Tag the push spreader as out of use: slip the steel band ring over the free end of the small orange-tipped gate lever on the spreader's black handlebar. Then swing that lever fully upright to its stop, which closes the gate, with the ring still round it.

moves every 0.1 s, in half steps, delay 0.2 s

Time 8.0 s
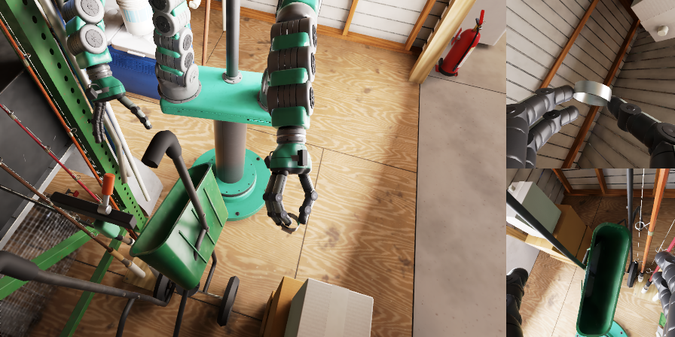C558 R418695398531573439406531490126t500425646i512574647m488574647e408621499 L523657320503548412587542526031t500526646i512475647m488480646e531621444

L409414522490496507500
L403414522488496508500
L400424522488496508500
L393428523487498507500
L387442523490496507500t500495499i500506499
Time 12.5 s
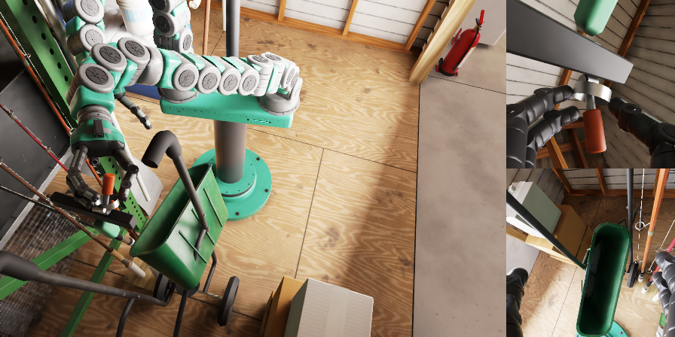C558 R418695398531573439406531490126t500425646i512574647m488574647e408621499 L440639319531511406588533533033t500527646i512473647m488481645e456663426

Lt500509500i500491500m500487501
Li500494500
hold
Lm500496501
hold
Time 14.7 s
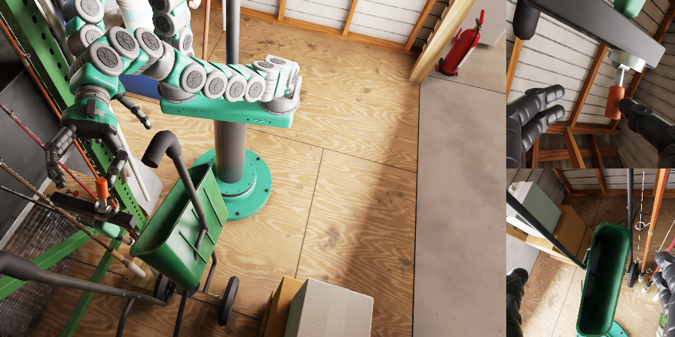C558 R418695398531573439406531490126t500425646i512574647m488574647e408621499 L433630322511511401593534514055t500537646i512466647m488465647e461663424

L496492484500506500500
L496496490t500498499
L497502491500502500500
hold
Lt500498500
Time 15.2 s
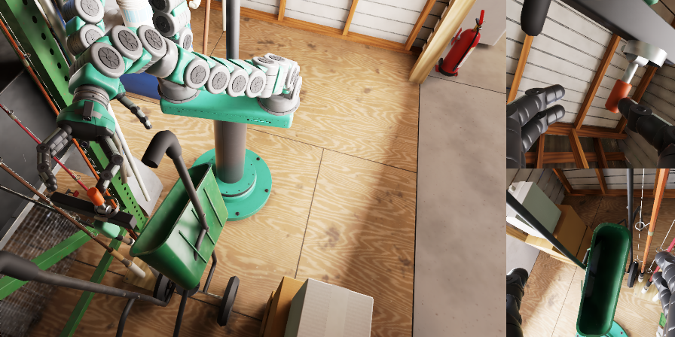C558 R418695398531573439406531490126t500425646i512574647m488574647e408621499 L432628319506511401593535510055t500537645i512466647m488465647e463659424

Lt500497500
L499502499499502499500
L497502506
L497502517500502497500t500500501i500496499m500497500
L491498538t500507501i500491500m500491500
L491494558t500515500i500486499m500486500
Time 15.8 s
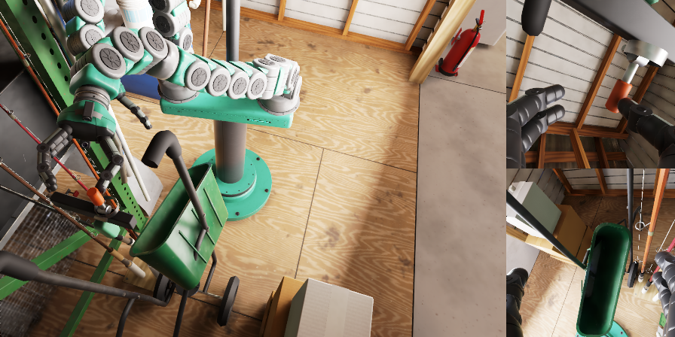C558 R418695398531573439406531490126t500425646i512574647m488574647e408621499 L432628319506510401594534509054t500536645i512466647m488465647e464660423

L484494574t500518500i500483500m500483500e483522532
L481492583t500519500i500482500m500482500
L479494577t500517500i500481500m500481500
L482494569t500520500i500481500m500481500
L487496548t500515499i500485499m500485499
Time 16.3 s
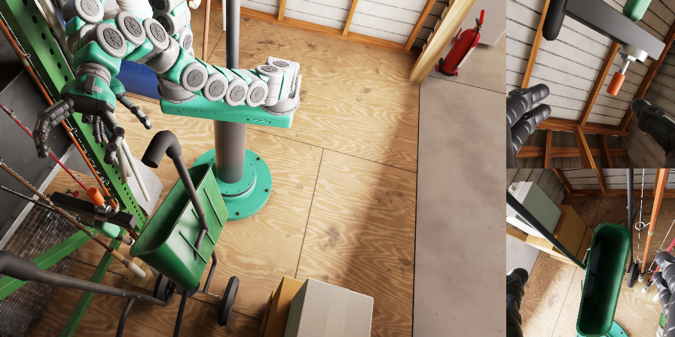C558 R418695398531573439406531490126t500425646i512574647m488574647e408622499 L428627336504510401594533507090t500554646i512447647m488447647e462666429

L492498529t500511499
Lt500504500i500497500
L498498504t500501500
Lm500499500
hold
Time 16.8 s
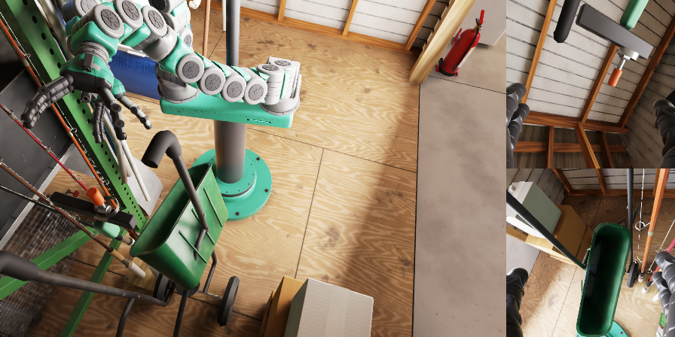C558 R418695398531573439406531490126t500425646i512574647m488574647e408621499 L425626347505510401594533508127t500576645i512426646m488427646e460666436

hold
hold
hold
hold
hold
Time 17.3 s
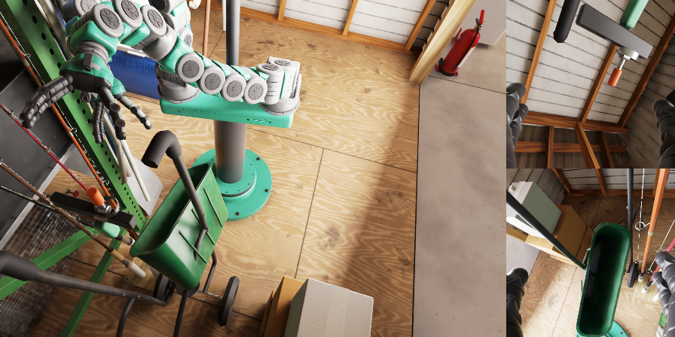C558 R418695398531573439406531490126t500425646i512574647m488574647e408621499 L425626347505510401594533508127t500575646i512426647m488426646e460665436

hold
hold
hold
hold
hold
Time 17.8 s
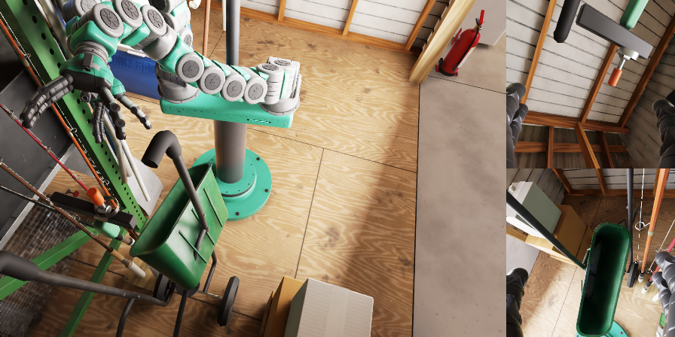C558 R418695398531573439406531490126t500425646i512574647m488574647e408621499 L425626347505510401594533508127t500575646i512426647m488426646e460665436

done
